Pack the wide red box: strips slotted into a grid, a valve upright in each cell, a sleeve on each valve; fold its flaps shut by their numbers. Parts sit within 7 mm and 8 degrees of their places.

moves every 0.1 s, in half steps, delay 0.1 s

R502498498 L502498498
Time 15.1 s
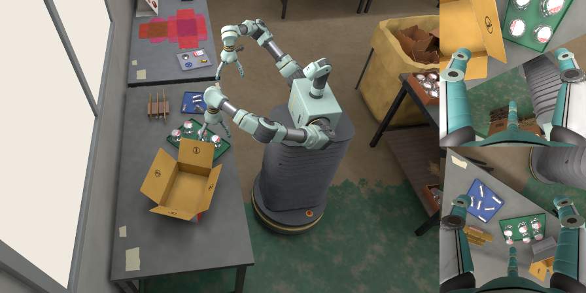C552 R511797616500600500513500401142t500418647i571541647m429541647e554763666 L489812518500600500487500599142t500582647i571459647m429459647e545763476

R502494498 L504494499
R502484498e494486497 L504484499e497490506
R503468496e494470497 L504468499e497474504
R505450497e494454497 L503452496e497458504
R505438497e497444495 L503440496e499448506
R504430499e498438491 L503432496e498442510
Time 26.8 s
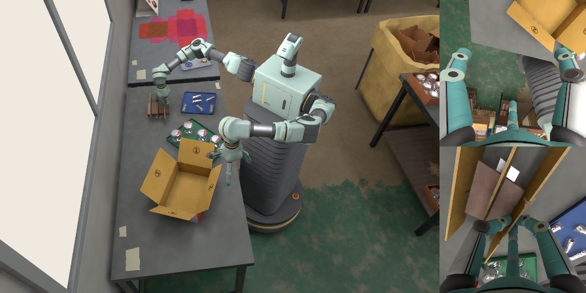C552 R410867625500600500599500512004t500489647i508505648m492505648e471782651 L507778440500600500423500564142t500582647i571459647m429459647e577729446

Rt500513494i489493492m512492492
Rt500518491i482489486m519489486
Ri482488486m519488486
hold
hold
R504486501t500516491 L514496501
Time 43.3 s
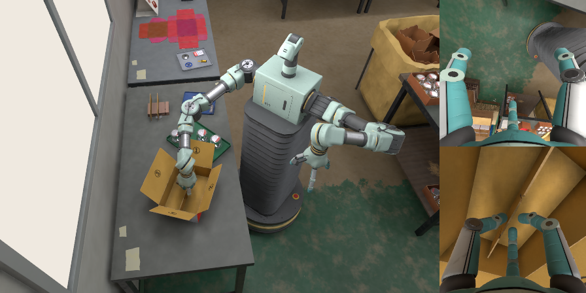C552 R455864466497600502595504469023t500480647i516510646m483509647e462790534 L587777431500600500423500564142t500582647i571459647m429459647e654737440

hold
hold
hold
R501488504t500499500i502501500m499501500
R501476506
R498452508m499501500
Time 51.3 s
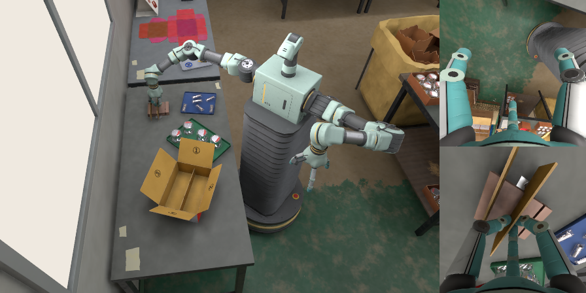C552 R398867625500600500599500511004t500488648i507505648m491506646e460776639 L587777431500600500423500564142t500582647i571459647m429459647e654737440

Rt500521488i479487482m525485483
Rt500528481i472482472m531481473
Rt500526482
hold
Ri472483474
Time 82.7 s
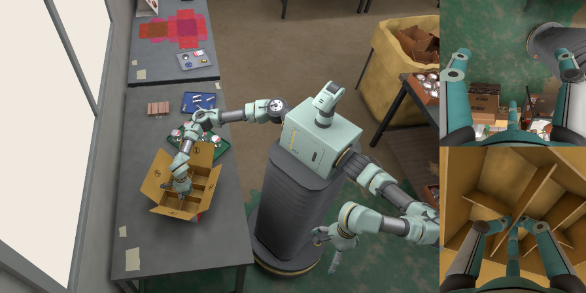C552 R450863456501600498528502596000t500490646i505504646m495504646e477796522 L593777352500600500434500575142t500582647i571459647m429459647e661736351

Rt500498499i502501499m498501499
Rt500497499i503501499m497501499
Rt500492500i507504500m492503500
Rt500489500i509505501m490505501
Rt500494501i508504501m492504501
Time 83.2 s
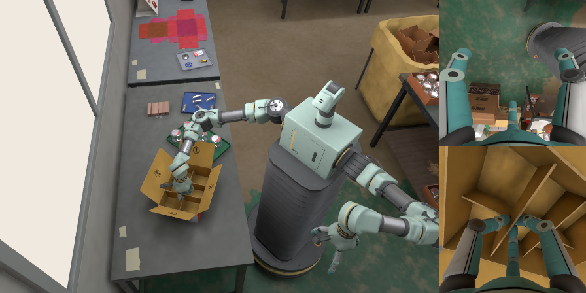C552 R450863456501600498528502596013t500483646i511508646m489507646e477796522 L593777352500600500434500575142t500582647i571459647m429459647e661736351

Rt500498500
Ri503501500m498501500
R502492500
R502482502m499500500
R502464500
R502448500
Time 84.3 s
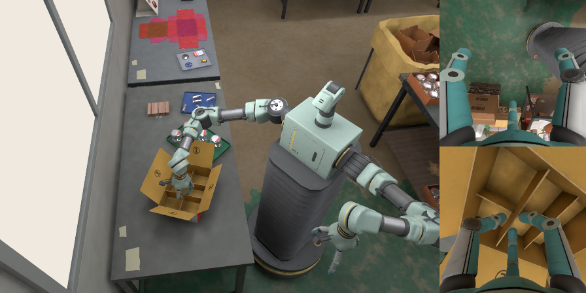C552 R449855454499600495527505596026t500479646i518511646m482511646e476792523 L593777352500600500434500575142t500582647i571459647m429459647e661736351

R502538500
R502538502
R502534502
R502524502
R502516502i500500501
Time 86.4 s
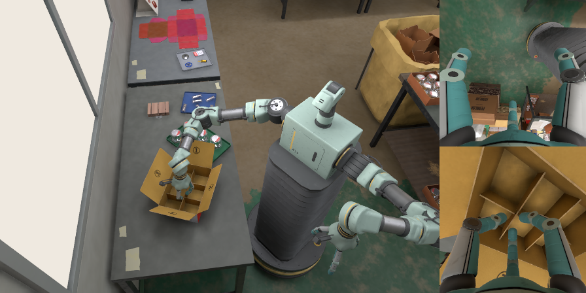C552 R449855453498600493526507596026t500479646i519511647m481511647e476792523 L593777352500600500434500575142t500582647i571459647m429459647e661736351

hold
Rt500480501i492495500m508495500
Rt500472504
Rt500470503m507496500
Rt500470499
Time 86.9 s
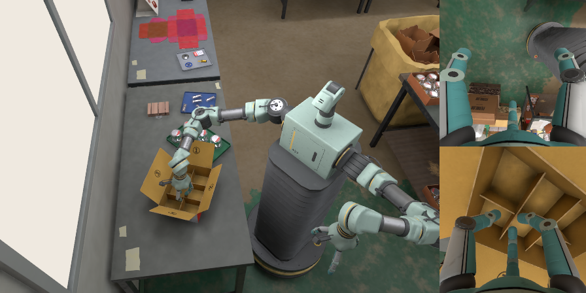C552 R449855453498600493526507596030t500462648i514508647m486508647e476792523 L593777352500600500434500575142t500582647i571459647m429459647e661736351

Rt500474497
Rt500482497
hold
hold
hold
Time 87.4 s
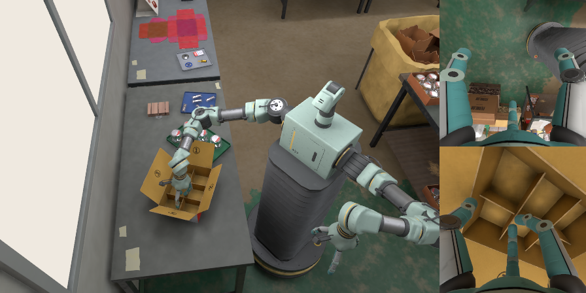C552 R449855453498600493527507596049t500426647i511506647m490506647e476792523 L593777352500600500434500575142t500582647i571459647m429459647e661736351

R504490503
R504478503500502498500
R504458509
R507440516500506498500
R514422533502510498500
R522412553503514496500
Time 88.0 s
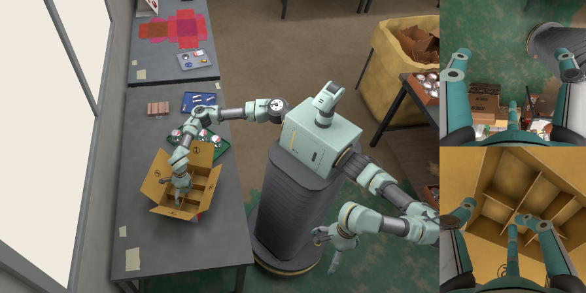C552 R450850454498600493528507596049t500426647i511506647m490506647e476789524 L593777352500600500434500575142t500582647i571459647m429459647e661736351

R530410575505516495500
R535416592505518495500
R541426606505520495500
R545438613505520495500
R547446617505518495500
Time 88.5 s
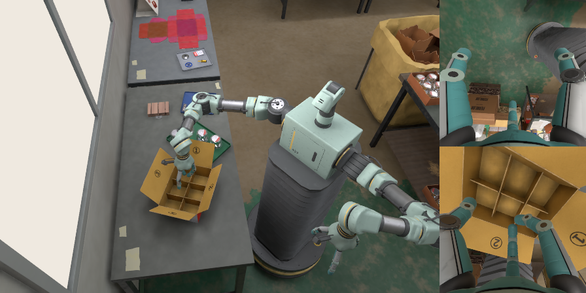C552 R455832469500600496539503592049t500426647i511506647m490506647e477780539 L593777352500600500434500575142t500582647i571459647m429459647e661736351

R546452619505518495500
R548456619505518495500
R548462619505518495500
R550466622505518495500
R550468622505518495500
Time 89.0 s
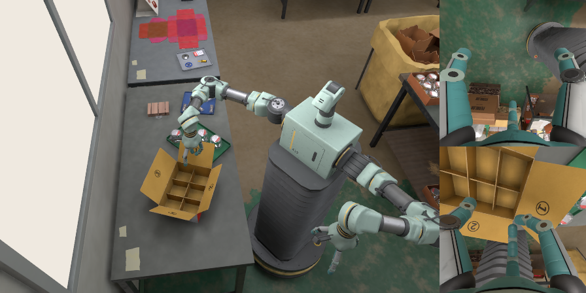C552 R465822495503600499551499586049t500426647i511506647m490506647e486774561 L593777352500600500434500575142t500582647i571459647m429459647e661736351

R549470624507520495500
R549474624507520495500
R549484624507518497500
R550498622507518497500
R549522615507518497500
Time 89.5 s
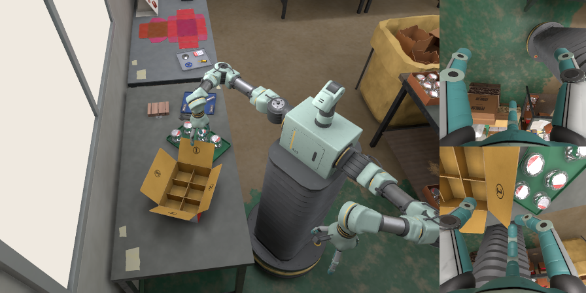C552 R475817521506600503563494578049t500426647i511506647m490506647e503769581 L593777352500600500434500575142t500582647i571459647m429459647e661736351

R543548606507520495500
R534580578507520495500
R522602545507520495500e524510515
R509616506507518497500
R498616477506516499500
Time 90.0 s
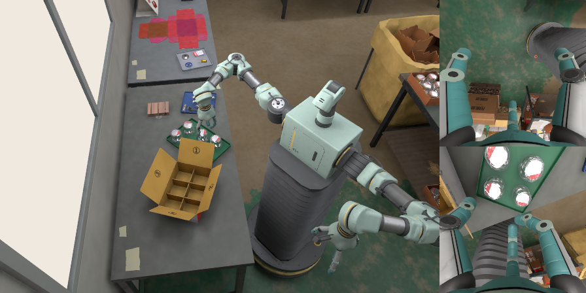C552 R482829541510599506573489568049t500426647i511506647m490506647e519766593 L593777352500600500434500575142t500582647i571459647m429459647e661736351

R493604464504512499500
R493588462502508500500
R496562471502506500500
R498540479
hold
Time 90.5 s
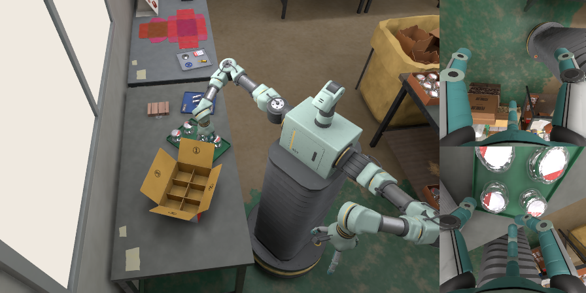C552 R481850535511599509578486561049t500426647i511506647m490506647e510770587 L593777352500600500434500575142t500582647i571459647m429459647e661736351

R503506496
hold
hold
hold
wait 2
R502496498
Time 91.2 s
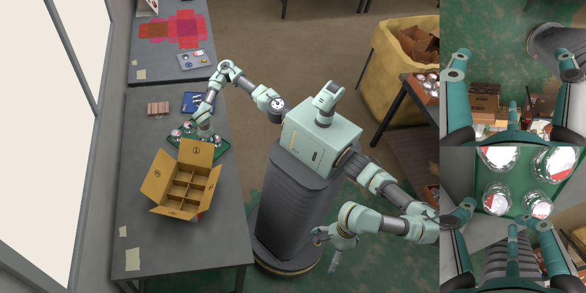C552 R481853534511599509579486560049t500426647i511506647m490506647e508771586 L593777352500600500434500575142t500582647i571459647m429459647e661736351

hold
hold
R502506500t500499500
R502516500
R504534501t500499500
R506546501
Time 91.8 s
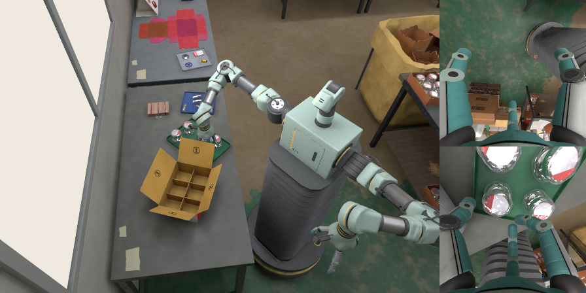C552 R481855533511599509579486560050t500425647i511506647m490506647e508771585 L593777352500600500434500575142t500582647i571459647m429459647e661736351

R506550501
R504546503
R500534500
R498524498
hold
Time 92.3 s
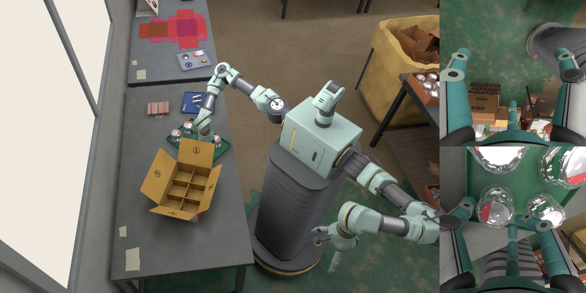C552 R481864533511599509579485560050t500425647i511506647m490506647e505773583 L593777352500600500434500575142t500582647i571459647m429459647e661736351

hold
hold
R502498500
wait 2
Rt500513500i498499500m502499500
hold
Rt500512500
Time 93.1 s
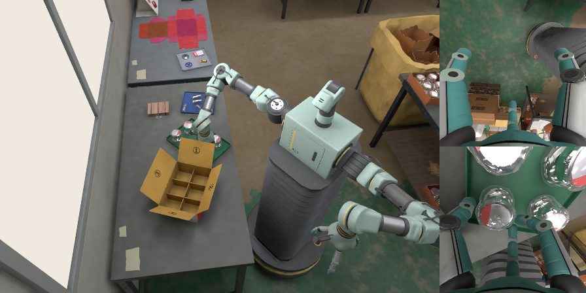C552 R481866533511599509579486560048t500428647i510506647m490506647e504773582 L593777352500600500434500575142t500582647i571459647m429459647e661736351

Rt500514499i498498499m502498499
Rt500518498i497495498m503496498
Rt500520498i496493497m503493497
Rt500520500i495489496m504490496
Rt500519502i494485495m504486495
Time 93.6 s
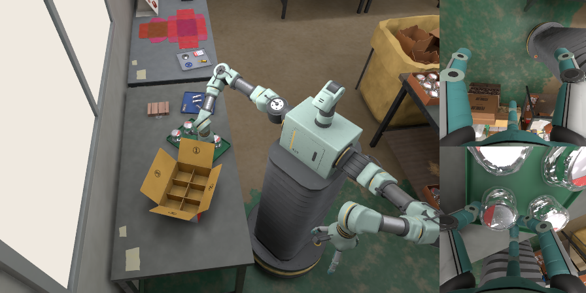C552 R481866533511599509579486560043t500438645i510509648m491509648e504773582 L593777352500600500434500575142t500582647i571459647m429459647e661736351

Rt500516504i493482493m505483493
hold
hold
hold
hold
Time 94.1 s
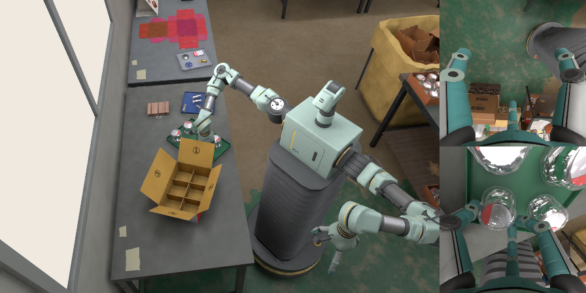C552 R481865533511599509579486560042t500434647i508505647m490505647e504773582 L593777352500600500434500575142t500582647i571459647m429459647e661736351

R502492502
R506478503
R509456506
R513432507
R517416507e533488527
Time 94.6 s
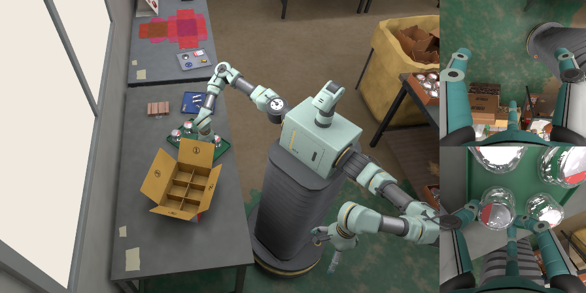C552 R482861534511599509579486560042t500434647i508504647m490504647e506772583 L593777352500600500434500575142t500582647i571459647m429459647e661736351

R519414508e533492529
R517430507
R511450504
R506472503
hold
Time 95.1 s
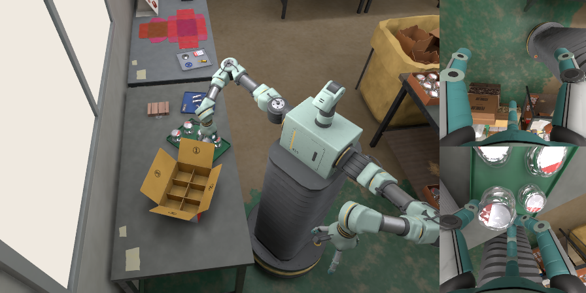C552 R485847535511599509579486560042t500434647i508504647m490504647e512770588 L593777352500600500434500575142t500582647i571459647m429459647e661736351

hold
hold
hold
R506486501
R507472503
R511446504
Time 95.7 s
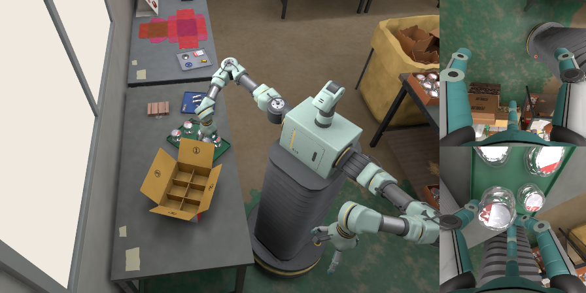C552 R485846535511599509579486560042t500434647i508504647m490504647e513770589 L593777352500600500434500575142t500582647i571459647m429459647e661736351

R515422507
R519394506498496502500
R519378506498492500500
R516386503496480499500e511490506
R509406498494466499500
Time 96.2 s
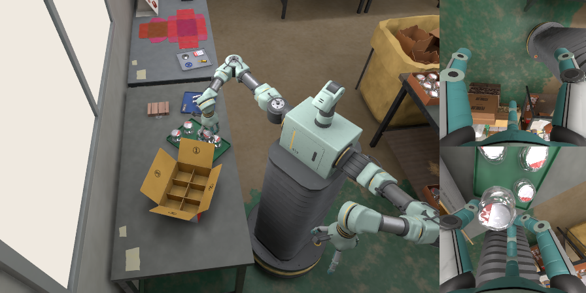C552 R487830536511599508578487561042t500434647i508504647m490504647e517767592 L593777352500600500434500575142t500582647i571459647m429459647e661736351

R503428494494456501500
R499442494494452501500
R499450494494452501500
R498454491494452501500
R495458485494452501500
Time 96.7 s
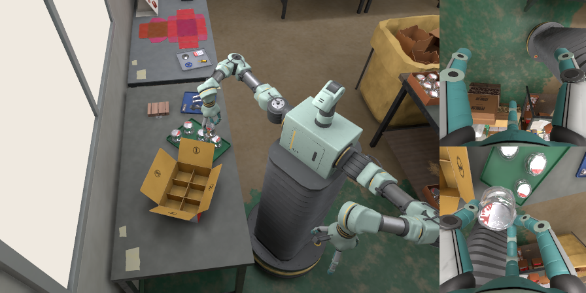C552 R488814535508599507557490582042t500434647i508504647m490504647e518765592 L593777352500600500434500575142t500582647i571459647m429459647e661736351

R492466476494452501500
R488480465494452501500
R484494458496452501500
R482502456496452501500
R481506453495452503500
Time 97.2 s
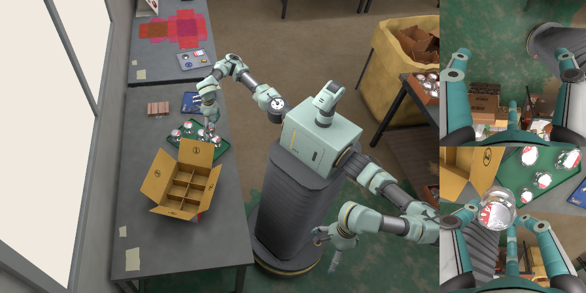C552 R485808530506600505525494597042t500434647i508504647m490504647e513764588 L593777352500600500434500575142t500582647i571459647m429459647e661736351

R482506454495452503500
R482506454495452503500
R482506456495452503500
R482508456495452503500
R482508456495452503500
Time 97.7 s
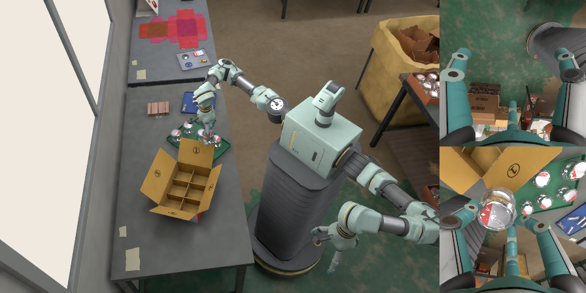C552 R481810520503600504489496599042t500434647i508504647m490504647e504767582 L593777352500600500434500575142t500582647i571459647m429459647e661736351

R482510456495452503500
R482510456497452504500
R482512456497452504500
R482512456497452504500
R484514456497452504500
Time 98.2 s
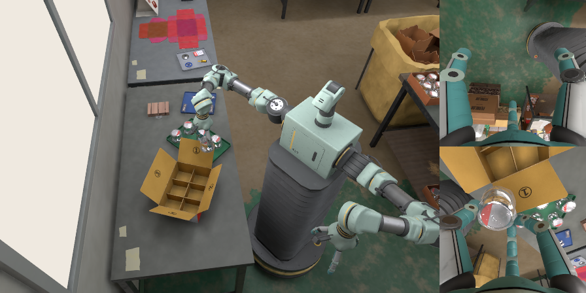C552 R476813510499600502455498589042t500434647i508504647m490504647e497770575 L593777352500600500434500575142t500582647i571459647m429459647e661736351

R484514458497452504500
R484516458499452504500
R484518458499452504500e472510466
R483518460499452506500
R485520462499452506500
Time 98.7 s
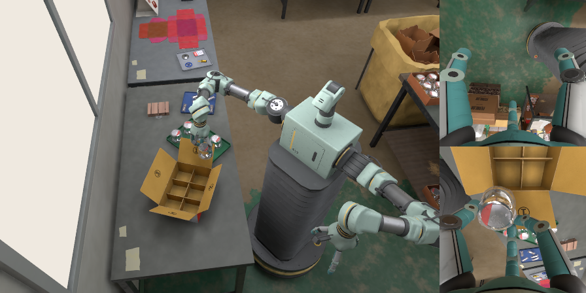C552 R472817501497600500427498568042t500434647i508504647m490504647e491774567 L593777352500600500434500575142t500582647i571459647m429459647e661736351

R487522463499450506500
R487524463499450504500
R486526465499452504500
R486528467501452504500
R488530469501452506500
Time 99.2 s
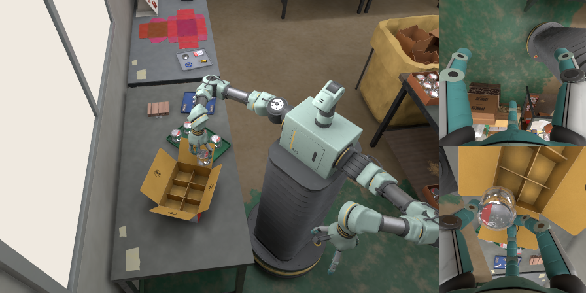C552 R469823493494600498408495538042t500434647i508504647m490504647e487776562 L593777352500600500434500575142t500582647i571459647m429459647e661736351

R488532469501452506500
R489532471501452506500
R490534476503452507500
R492536478503452507500
R494540480503452507500
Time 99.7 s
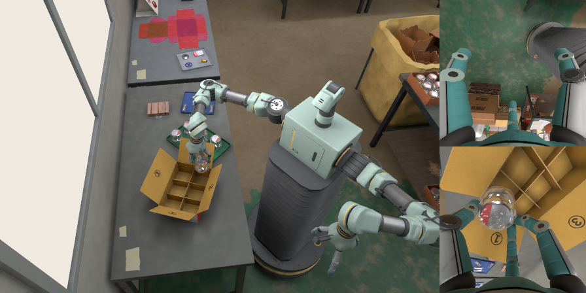C552 R465830486490599496401490503042t500434647i508504647m490504647e485779557 L593777352500600500434500575142t500582647i571459647m429459647e661736351

R495544483503454505500
R498548487501458504500
R498550491501466504500
R499546496501476504500
R500536498502484502500
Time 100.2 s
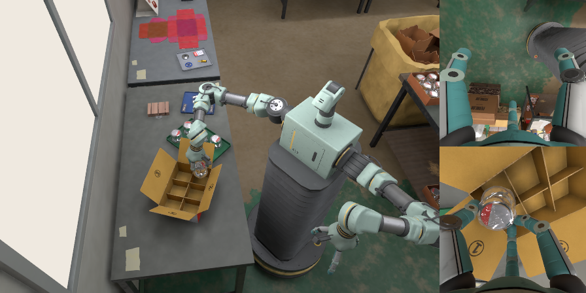C552 R464840482488599495405487471042t500434647i508504647m490504647e484782555 L593777352500600500434500575142t500582647i571459647m429459647e661736351

R502520498
hold
hold
hold
R502504502
R502514502
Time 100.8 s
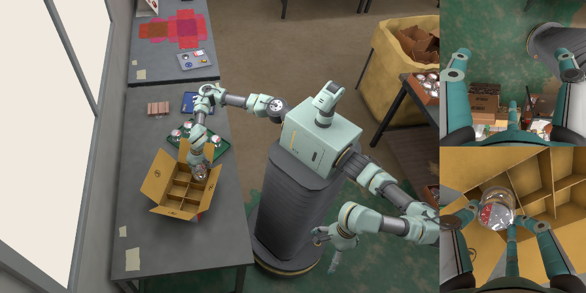C552 R464845482487599495408486465042t500434647i508504647m490504647e484784554 L593777352500600500434500575142t500582647i571459647m429459647e661736351

R502530502
R504544501500498500500
R502556500
R502564502
R502564502
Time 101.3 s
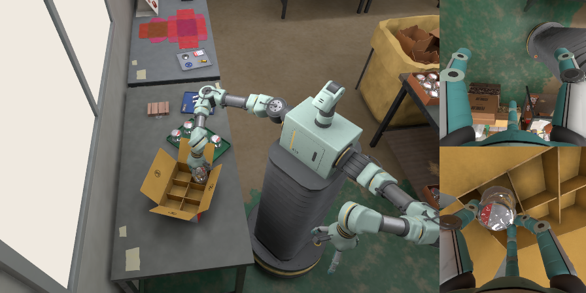C552 R464853482487599494408486464042t500434647i508504647m490504647e484787554 L593777352500600500434500575142t500582647i571459647m429459647e661736351

R504560501
R504546501
R502530500
R502514500
hold
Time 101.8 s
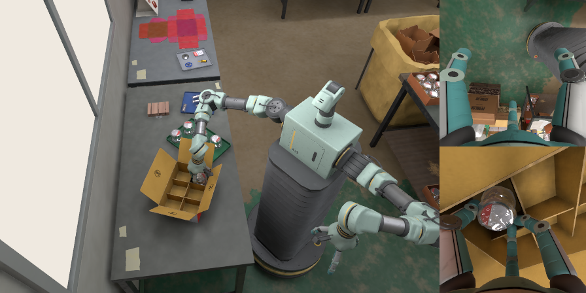C552 R464865482487599494408486464042t500434647i508504647m490504647e485792553 L593777352500600500434500575142t500582647i571459647m429459647e661736351

hold
Rt500495499i502501500m500503500
Rt500489498i504502500m501505500
Rt500487498i505502500m501506500
R502498502500500500500t500490498i503501500m500503500
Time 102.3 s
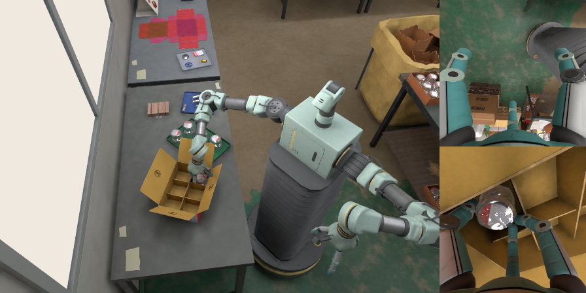C552 R464866482488599495408486464049t500426646i511506647m490507647e485792553 L593777352500600500434500575142t500582647i571459647m429459647e661736351

Rt500494499i499500500m499499500
Rt500498500m499497500
Rt500497500
Rt500497500
Rt500497500
Rt500496499
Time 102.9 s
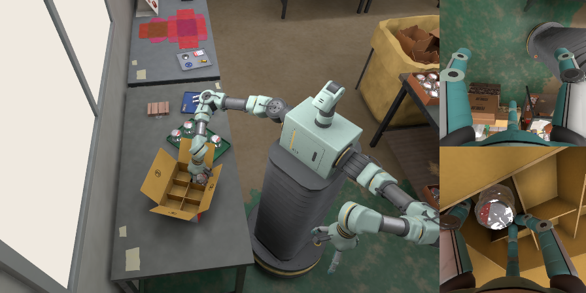C552 R464866482488599495408487464055t500418646i511506647m490506647e485792553 L593777352500600500434500575142t500582647i571459647m429459647e661736351

hold
Rt500497498
R502498500t500499498
Rt500500498
R502492500t500502499
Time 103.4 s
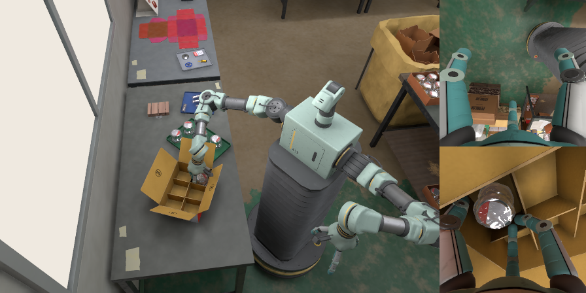C552 R464866482488599495408486464056t500415644i510506647m490506646e485792553 L593777352500600500434500575142t500582647i571459647m429459647e661736351

R502482500t500504501m500500501
R502466500t500505502
R502448502t500505502
R502424502t500504502
R499400504t500503501m500500499
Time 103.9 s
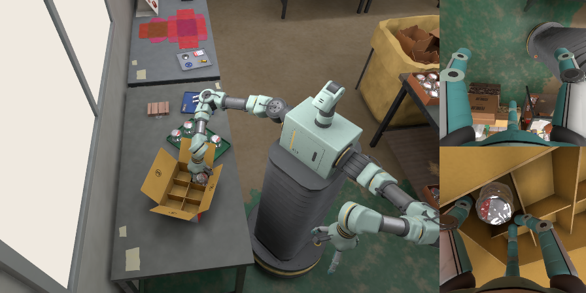C552 R464861482488599495408487464053t500421645i510506647m490506647e485790553 L593777352500600500434500575142t500582647i571459647m429459647e661736351

R501380506
R499368514
R499366526500504500500t500501500
R498368540500508498500
R496382552500518498500
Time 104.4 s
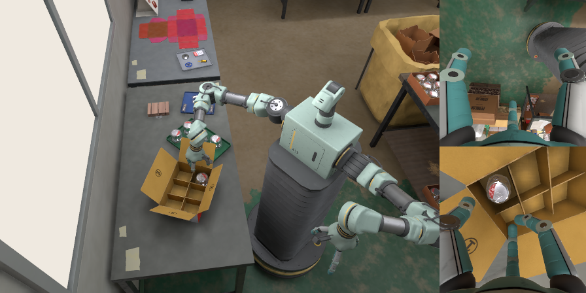C552 R463838484487599494408486464050t500424646i510506647m490506646e484780556 L593777352500600500434500575142t500582647i571459647m429459647e661736351

R496406560501530496500
R496432564501540496500
R493452568499546496500
R492466572501548496500
R492478574501548496500
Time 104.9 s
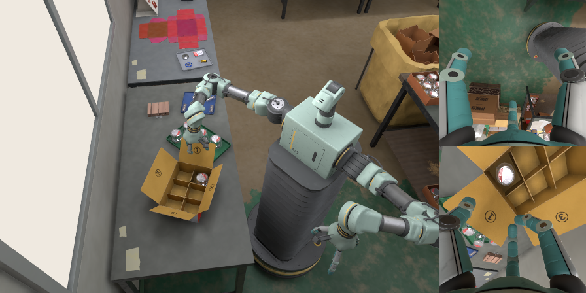C552 R462819496489599497402488485050t500425646i510506647m490506646e489773564 L593777352500600500434500575142t500582647i571459647m429459647e661736351

R493488576501548496500
R493496578500548498500
R493500578500548498500
R493502578500548498500
R493502578500546498500
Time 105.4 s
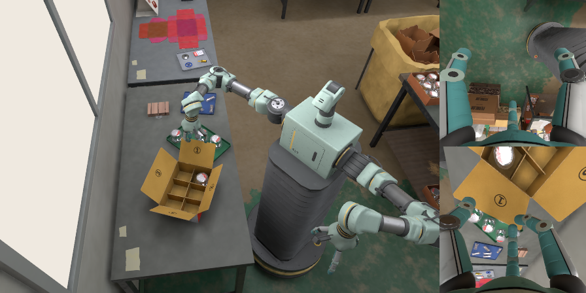C552 R460816512491600501402491520050t500425646i510506647m490506646e496771574 L593777352500600500434500575142t500582647i571459647m429459647e661736351

R493502578502546498500
R493504578502546498500
R493508578502548498500
R493516576502548500500
R494524572502548500500
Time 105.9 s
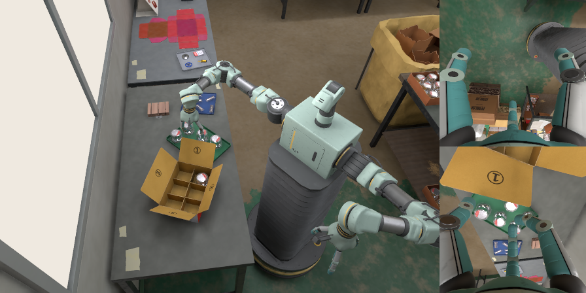C552 R458818529493600504415492552050t500425646i510506647m490506646e504768582 L593777352500600500434500575142t500582647i571459647m429459647e661736351

R495534566502546500500
R496542560504546501500
R496548552504546501500
R497554544504548503500
R497560534504548503500
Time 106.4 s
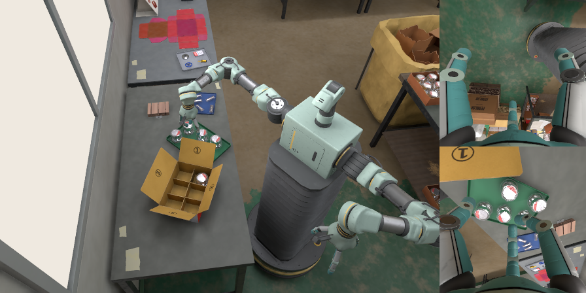C552 R456825543495600508438491578050t500425646i510506647m490506646e510767587 L593777352500600500434500575142t500582647i571459647m429459647e661736351

R497566524504548503500
R497568516504546503500
R497570507504546503500
R497572504504542503500
R498574498504536503500
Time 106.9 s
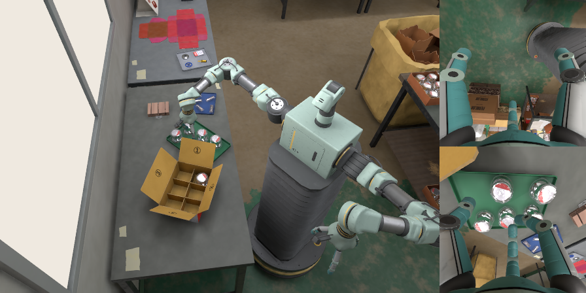C552 R455840548497599512468488594050t500425646i510506647m490506646e509768586 L593777352500600500434500575142t500582647i571459647m429459647e661736351

R500566498502526502500
R501552496502516502500
R502532498500508502500
R502514498
hold
